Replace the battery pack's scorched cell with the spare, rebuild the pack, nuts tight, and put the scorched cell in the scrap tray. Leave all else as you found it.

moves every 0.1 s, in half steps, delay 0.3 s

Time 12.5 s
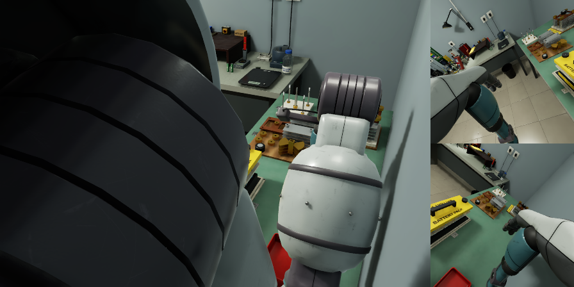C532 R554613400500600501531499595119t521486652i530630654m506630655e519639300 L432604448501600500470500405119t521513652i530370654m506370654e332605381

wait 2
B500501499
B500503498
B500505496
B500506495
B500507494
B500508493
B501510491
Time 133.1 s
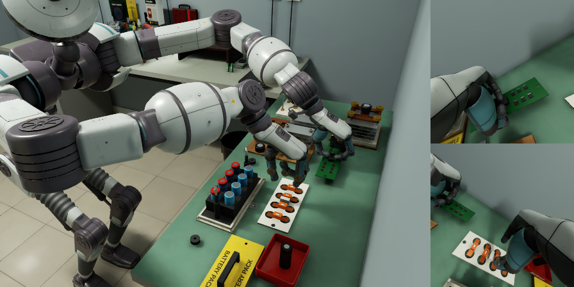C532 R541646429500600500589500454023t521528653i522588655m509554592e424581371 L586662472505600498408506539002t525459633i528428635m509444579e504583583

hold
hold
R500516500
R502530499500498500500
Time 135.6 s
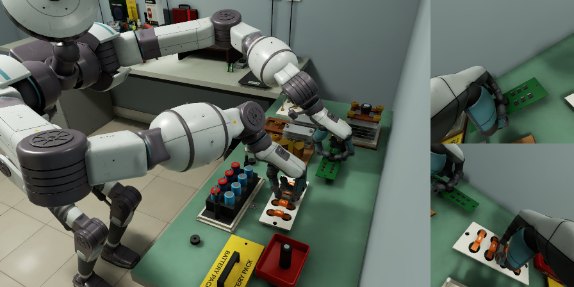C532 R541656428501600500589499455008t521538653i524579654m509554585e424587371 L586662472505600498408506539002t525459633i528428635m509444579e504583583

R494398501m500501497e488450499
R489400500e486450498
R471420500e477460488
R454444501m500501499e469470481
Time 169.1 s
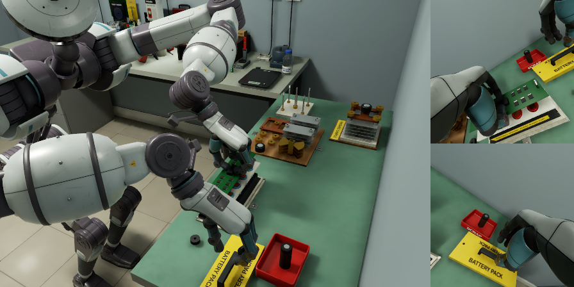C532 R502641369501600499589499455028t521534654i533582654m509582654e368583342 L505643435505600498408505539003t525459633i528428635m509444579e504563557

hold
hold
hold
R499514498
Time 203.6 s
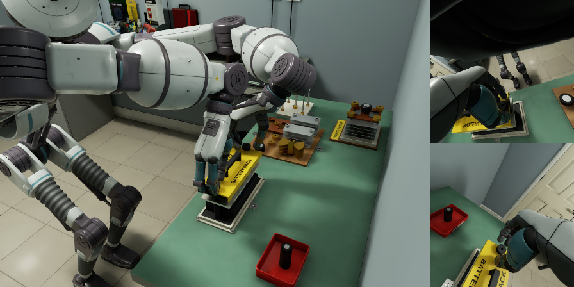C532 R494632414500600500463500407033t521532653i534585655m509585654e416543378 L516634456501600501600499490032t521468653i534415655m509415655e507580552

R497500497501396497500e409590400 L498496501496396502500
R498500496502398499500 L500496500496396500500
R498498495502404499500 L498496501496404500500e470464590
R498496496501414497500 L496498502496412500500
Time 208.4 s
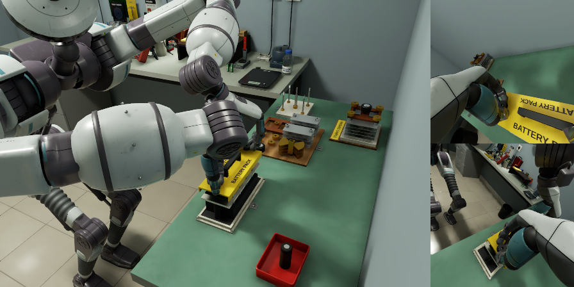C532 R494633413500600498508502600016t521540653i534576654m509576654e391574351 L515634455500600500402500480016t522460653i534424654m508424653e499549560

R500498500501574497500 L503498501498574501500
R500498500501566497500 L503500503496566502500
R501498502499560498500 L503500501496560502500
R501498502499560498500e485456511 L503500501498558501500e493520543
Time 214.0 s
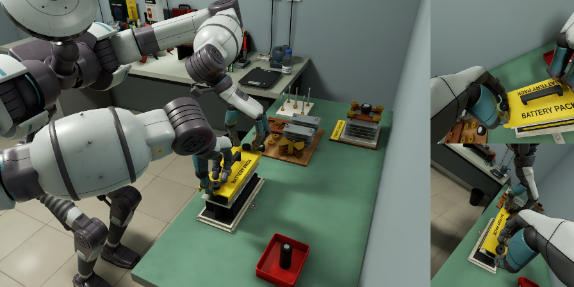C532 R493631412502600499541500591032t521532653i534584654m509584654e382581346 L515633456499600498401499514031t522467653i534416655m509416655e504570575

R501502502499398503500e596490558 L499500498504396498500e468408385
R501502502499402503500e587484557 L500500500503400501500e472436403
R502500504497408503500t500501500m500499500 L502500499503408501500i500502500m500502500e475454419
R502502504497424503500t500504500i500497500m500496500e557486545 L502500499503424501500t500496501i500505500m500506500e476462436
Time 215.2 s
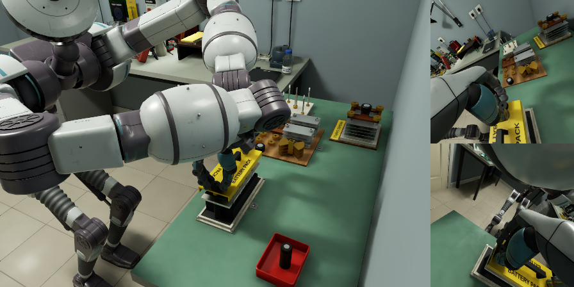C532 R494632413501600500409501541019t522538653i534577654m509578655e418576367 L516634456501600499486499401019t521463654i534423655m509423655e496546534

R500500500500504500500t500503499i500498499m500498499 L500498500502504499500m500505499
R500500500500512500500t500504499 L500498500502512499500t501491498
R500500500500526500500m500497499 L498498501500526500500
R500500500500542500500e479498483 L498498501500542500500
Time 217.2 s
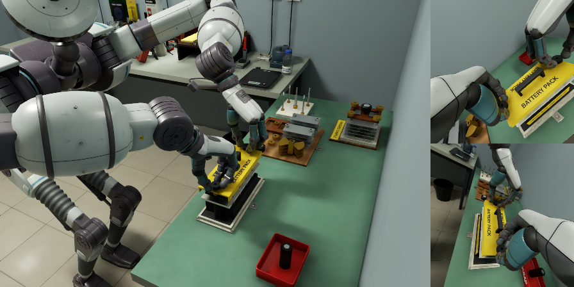C532 R493633413500600500583500555016t521539652i534575654m509576654e373561347 L515634456501600500424501565016t522461653i533423655m509425654e498558586

R500500500497562499500e509532491 L502500499499562503500
R500500500497564499500e520546491 L502500499499564503500e508546512
R501500502497566499500e534556493 L503500501499566503500e513566505
R503500501500570500500e546554499 L503500501499568503500
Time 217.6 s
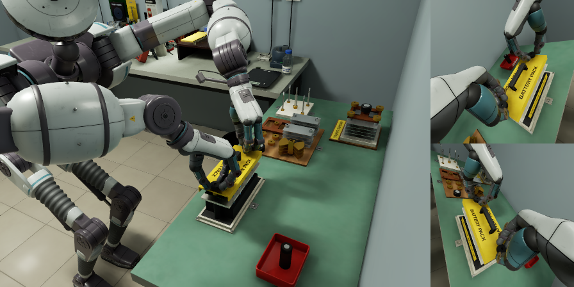C532 R493633413500600501599499516016t521539652i534575654m509576654e371556348 L515634456501600501458500591016t522460653i533423655m509424654e497563593

R503500501498572501500t503507499 L502500499499570503500
R501500502498578501500 L502498499502576504500
R501500502498582501500 L502498499502582504500e524542446
R501500502498590501500 L502500499502592504500
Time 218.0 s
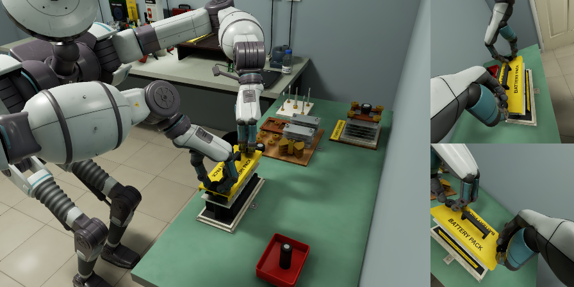C532 R493633414501600501595500469016t521539652i534575654m509576654e377566347 L516634456501600500503500600016t521460653i534423655m509424654e499573594

R501500502496598502500e599464561 L501500497501600502500e526528407
R503502501497604503500t502510498i499495499m499496499e604462570 L501500497503604501500
R503500501497604503500e595464571 L501498497503604501500
R503502501497604503500e586462573 L498500496504604500500t500493498i499506498e515502382
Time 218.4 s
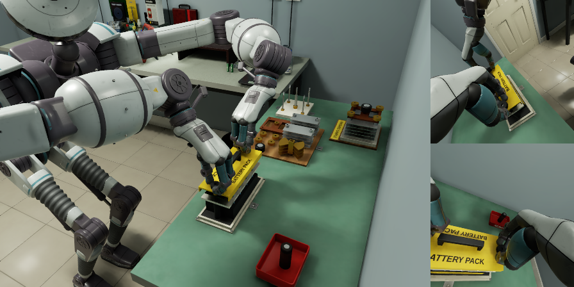C532 R493633414502600502561500421016t522539653i534575654m509576654e391564353 L516635456501600499559500581016t521460652i534423655m509424654e503582585

R501502502497604503500e575446578 L498500496504602500500e509490388
R501500502499598503500e559436579 L498498496504598500500
R501500502499590503500t502507498i499496499m500497499e548452568 L499498498504590500500t500494499i500504499m500502500e499484409
R501500502500574504500t501502500i500498500m500499500e536460556 L499498498504576500500t500498500i500501500m500501500e497476429
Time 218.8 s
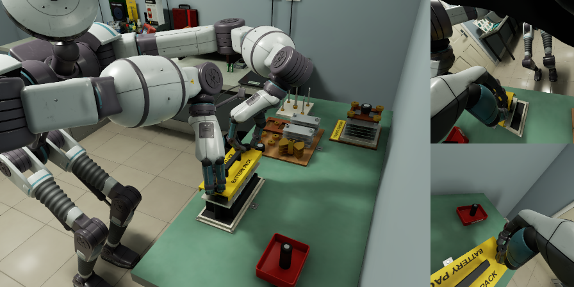C532 R494633414502600501493501400015t521540653i534575654m508576654e409557366 L516635456501600498598499521016t521460652i533423654m509424654e507585565

R500502500500558504500t500499500i500500499m500501500e528474542 L499498498504558498500t500500499i500499500m500499500
R500500500501538502500i500501500 L497498499504538498500t500501500
R501502502500522500500t500499500m500501500 L498500501504522498500i500499500m500499500
R500500500500504500500t500499500i500501500m500501500 L500498500504504498500t500501500i500499500m500498500
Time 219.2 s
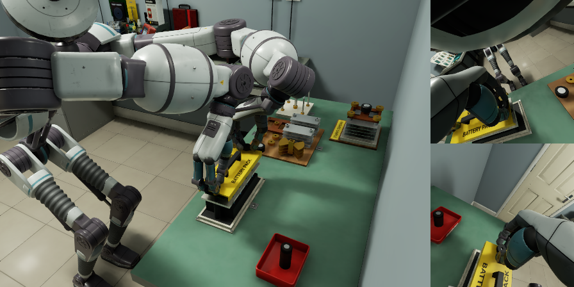C532 R494633414501600500439501421016t521539653i534576655m508576655e419547379 L516635456500600499593500463017t521461653i534423655m509424654e507582548

R500498500501490502500t500497500i500503500m500503500 L500496500502490499500t500503500i500497500m500496500
R500494500501472502500t500494500i499508500m500507500e491486500 L501496502500472500500t500505500i500495500m500494500
R499494503500456500500i499507500 L501496502500456500500m500495500
R499494503499436498500i500504500 L501496502500436500500i500497500e501498552
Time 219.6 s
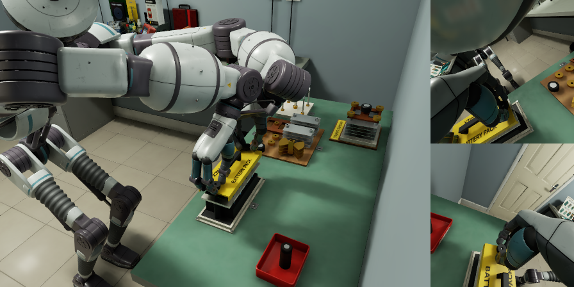C532 R494633414501600500430501429019t521538653i534577655m508578655e421546381 L516634456501600500588499453020t521463653i534421655m509422654e507581543

R498498501500420500500 L499496503498420501500
R497496499500408500500 L499496503498406501500m500499500e499500590
R497494499499402498500e435500444 L501496502498400501500e494496604
R498496501501398497500e426542419 L499494503498396501500
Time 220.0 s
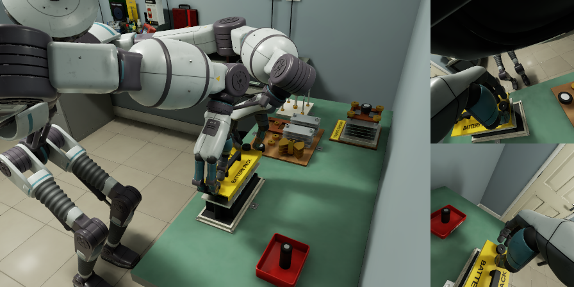C532 R494632414501600500459500409031t521532653i534584655m508584655e417543380 L516634456501600501599499486030t521467653i534417655m509417654e507581549

R497498499502396499500e417568408 L499496503496394502500t500501500e480488612
R498500496502396499500m501500500e409584405 L500498500496394500500
R498498496501398497500 L500498500496398500500
R497500497501406497500 L496496502496406500500e471464583
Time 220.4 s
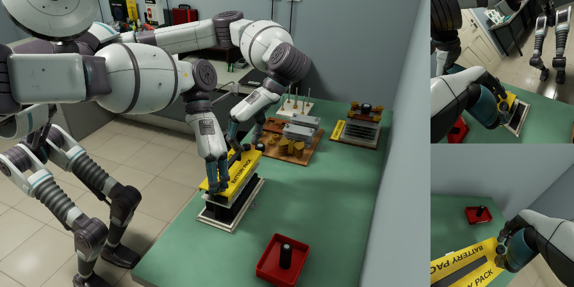C532 R494631414500600500527500404032t521532653i534584655m508584655e406545369 L516633456501600502585498553031t521467653i534416655m509416654e506580567

R498498496501414497500 L496496502496414500500
R499498498504422498500 L498496501496420500500e472446550
R499502498504428500500 L500500500497426499500
R500502496504432498500e447530475 L499500498497432499500
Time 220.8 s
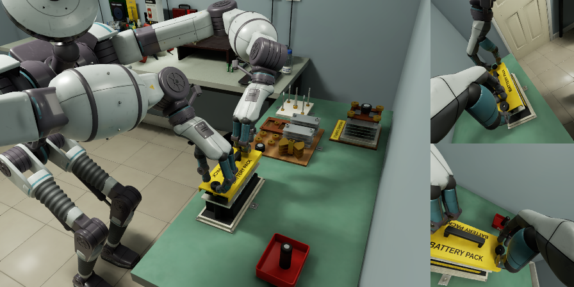C532 R493631414500600498582499443032t521532653i534584655m509584655e388558354 L516633456500600501532499595031t521468653i534416655m509416654e502574586

R500502496504434498500 L498500501497434499500
R501500497502434499500 L498500501497434499500e494486505
R501500497503434501500 L498500501499434498500e507524501
R504500498503436501500 L500502500500434500500e517550494
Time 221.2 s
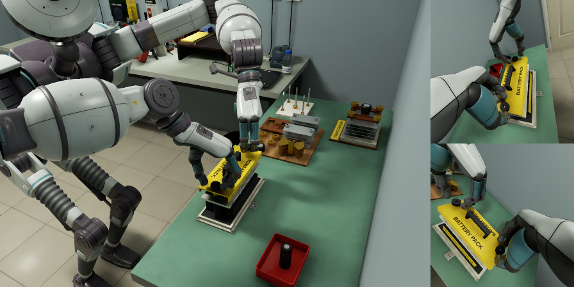C532 R493631414501600499600499490032t521532653i534584655m509584655e376564347 L516633456500600500482500598031t521468653i534416655m509416654e497563593

R504502498504434500500 L502502499500432500500e522558481
R502504499503430501500 L502502499501430497500e526558464
R501502497503428501500 L499500498501428497500
R501502497503424501500 L499500498501424497500
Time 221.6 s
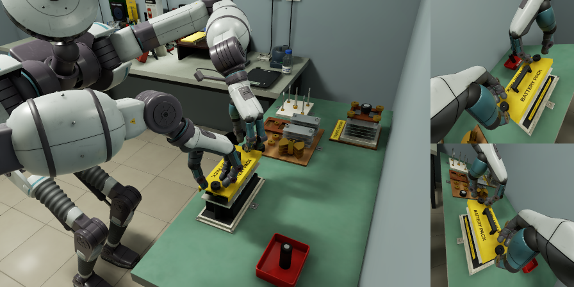C532 R493631413501600498593500536032t521532653i534584655m509584655e371568345 L515632456499600499440500580031t521468653i534416655m509416654e497565593

R501502497503422501500e548538509 L499500498502420499500e516476423
R502502499502414504500 L498504496502414499500
R503502501502406504500e582528527 L501504497502406499500e515476391
R503506503502398504500 L499506498502398499500e510474381
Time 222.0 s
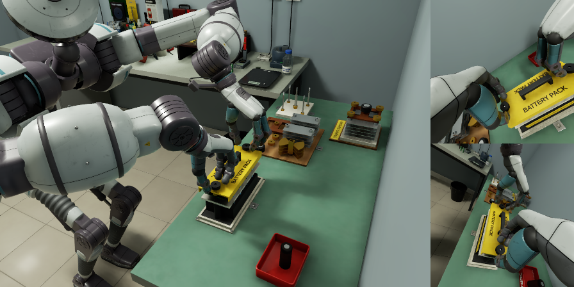C532 R493631413502600499564500577032t521532653i534584655m509584655e375577344 L515633456500600499408500540031t521468653i534416655m509416654e502571585

R503504501501396502500 L498504496503396501500e495438377
R501504502499396503500 L498504496504396500500e481412379
R501502502499396503500e600496556 L501498497504396500500e474414389
R502502504499400503500e592486559 L500500500504398498500e472434399
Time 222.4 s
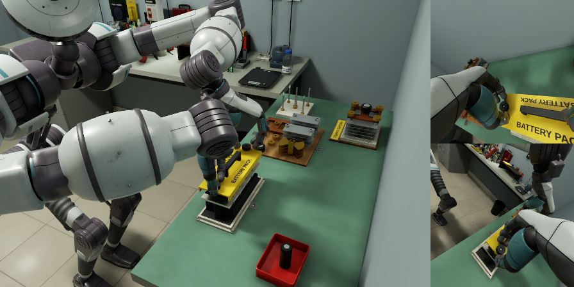C532 R494632413502600500502500600032t521532653i534584655m509584655e389583349 L515633455500600498403499475031t521468653i534416655m509416654e504567566

R504502505497406503500m500499500 L500502500504404500500t500501500e473448411
R502504504497418503500t500504500i500496500m500496500 L500502500503418501500t500497500i500504500m500503500e478464431
R501500502497434503500t500505500i500495500m500495500e546474539 L502498499503436501500t501494500i500505500m500507500e476462447
R500500500497456503500i500495500m500495500e528462529 L500500500503456501500t501491500i500505500m500504500e480470461
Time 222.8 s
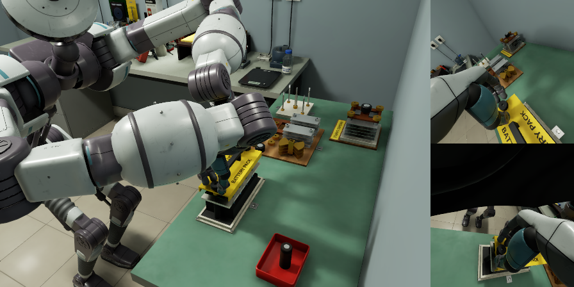C532 R494633413502600501436501577032t521532653i534584655m509584655e408583358 L515634455501600498444499417031t521468653i534416655m509416654e500552545

R501496502498472501500t500504500i500495500m500495500e515462519 L499496498500472500500t500497500i500505500m500504500
R498500501498486501500t500504500i500495500m500495500 L498498501500486500500t500498500i500505500m500504500
Rt500501500m499500500 Lt500500499i500501500m500501500
Rt501503499i499499499m499499499 Lt500496499i499502499m500501499
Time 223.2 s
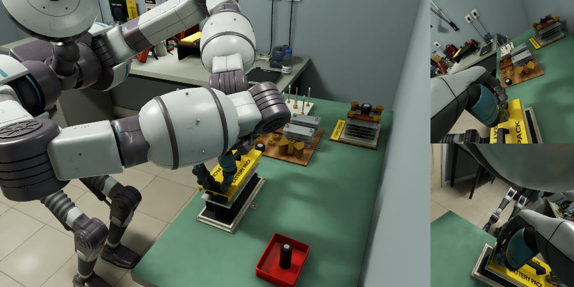C532 R494633413501600500411500545022t521536653i534579655m509579655e417578366 L516634455501600500482500402020t522462653i534421655m509421654e496545534

Rt501507498i499498499m499497498 Lt501494499m500501499
Rt501508498m500496498 Lt500497499i499501499m500500499
R500500500500504500500t500505498m500497499 L500500500500504500500t500497499i500502499m500501499
R500500500500508500500t500506498 L500500500500508500500t500496499i500503499m500502499
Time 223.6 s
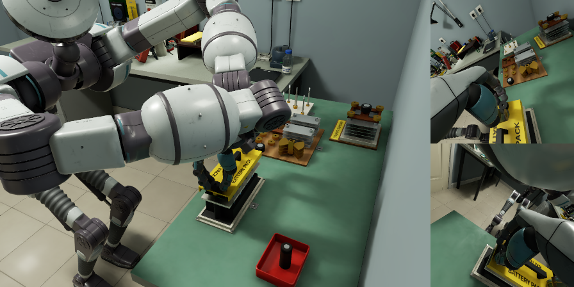C532 R494633413501600500409501541019t521537653i534576655m509577655e418576367 L516634455501600500486500401019t522462653i534422655m509423654e495545533

R500500500500522500500e487498490 L500498500500522500500t501495499i500504499m500503500
R500500500500536500500t500506499i500497499m500496499 L500498500500536500500
R498498501500556500500e466498473 L500498500500556500500e497482528
R498500501500574500500 L500500500500574500500t500495499
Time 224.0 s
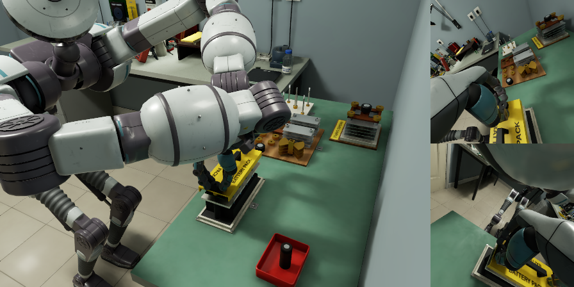C532 R494633413501600500411501545018t521538652i533576654m509577654e418577367 L516634455501600500482500402018t522461652i534422654m509423653e495545533

R499498498501590497500e432498451 L498500501500588500500t500494499e497478556
R498500496501598497500t502508498i499497499 L498500501500596500500t500493499i499504499m500502499e508500582
R497498497502602499500t502509498m500497499 L498500501499602498500t500492498m500503499e519528601
R497500499502604499500i499496499 L501502502497604499500i499505499e529564619
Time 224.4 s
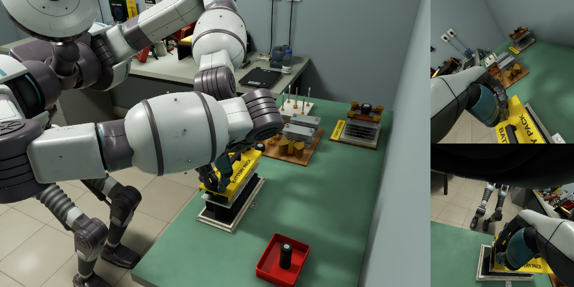C532 R494633413500600499437501578017t520538653i534575654m509576654e412576362 L516634455500600500442500419018t522461652i534423654m509424654e495542538

R498500501501604497500m500496498 L501500502498604501500e528582632
R497498499501604497500 L502500504498602501500
R497500499503598497500e411468472 L502500504498596501500
R497500499503590497500 L501500502498588501500
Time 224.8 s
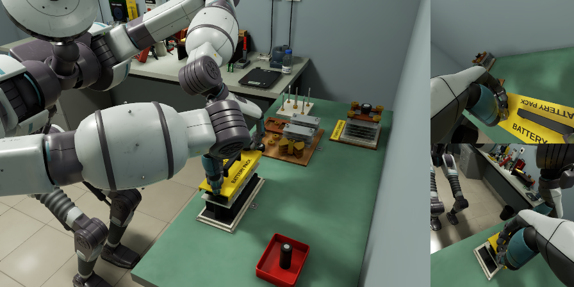C532 R494633413500600498504502600016t520539653i534575654m509576654e395574352 L515634455500600500403500477017t522461653i534423654m509424654e498546556

R498498501501582497500e443446495 L501500502498580501500t500491498i499506499m500504499
R500498500501572497500 L503500501496572502500
R500498500500564496500e470434511 L503500501496564502500
R498500501498560496500 L501502502497558503500
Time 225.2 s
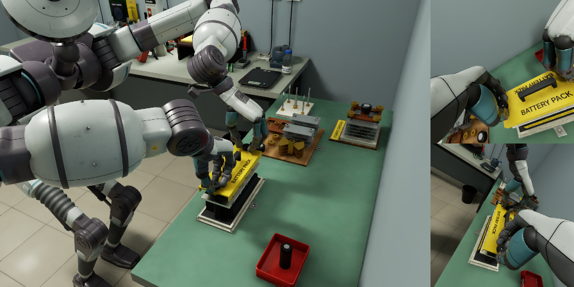C532 R493633413500600500565501576015t520540653i534575654m509576654e378568347 L515634456501600501409500542017t522461653i534423655m509424654e500558579

R498498501499560498500e491464509 L501502502499558503500e490518535
R500500500500560500500e497506497 L503502501499560503500
R500500500500560500500e507534490 L502502499499560503500
R500500500499562498500e516544491 L502502499499560503500
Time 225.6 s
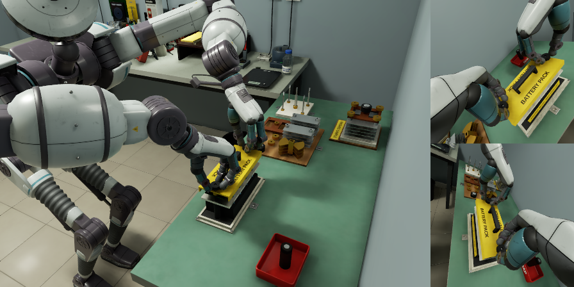C532 R493633413501600500592499540016t520540653i534575654m509576654e372555349 L515634456501600500436500577016t522460653i534423655m509424654e498564591

R501500502499566498500e526554490 L502502499501564502500e509550505
R501500502498568501500e539558494 L502502499501568502500
R503500501498570501500t503508498e553538507 L502502499501570502500e516562482
R503500501498576501500 L502502499501574502500
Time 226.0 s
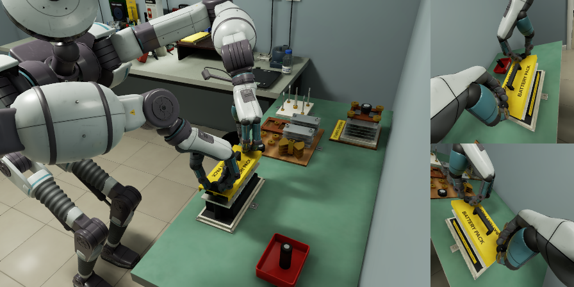C532 R493633413501600501600499498016t520540653i534575654m509576654e372559348 L515634456501600500474501597016t522461653i534424655m509425654e498567595

R501498502498580501500 L502502499501580502500
R501500502498588501500e585476543 L502502499502588504500e524536432
R501500502498596501500e595464556 L502502499502596504500
R503500501499602503500e599460565 L501502497503602501500
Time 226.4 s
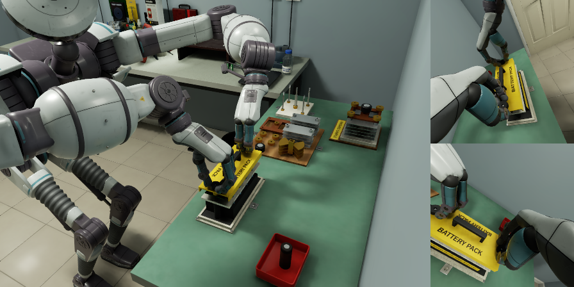C532 R493633414501600501586499449016t521539653i534575654m509576654e382567348 L516634456501600500524500597016t523461653i534424655m509425654e501579592

R503500501497604503500e598470568 L501502497503604501500
R503500501497604503500e590462574 L499502498504604500500e517504385
R503500501497604503500e579450579 L499502498504604500500t498491498e510490386
R501498502500602504500e566440580 L499500498504602498500e505484393
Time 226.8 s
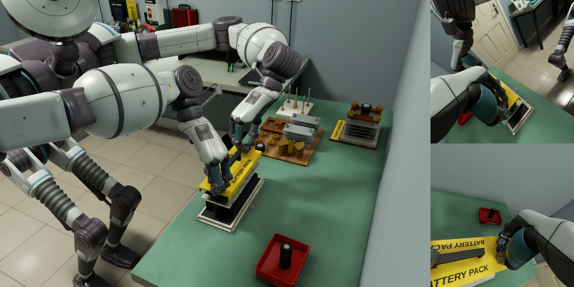C532 R494633414502600501536501407016t520539653i534575654m509576654e399561358 L516634456501600499579500561016t523460653i534423655m509425654e505586577

R501498502500596504500m500497499e554448572 L499500498504596498500t498492498i499505498m500502499e501480403
R503498501499582503500t501504499i500498499m500498499e540456561 L498502496504582498500t500496499i500502499m500501499e495464421
R501500502499564503500t500499500i500499500m500499500e528466547 L499502498506564499500t501500500i500499500m500501500
R501498502501546502500i500501500m500501500 L499500498505546498500t501501500m500499500
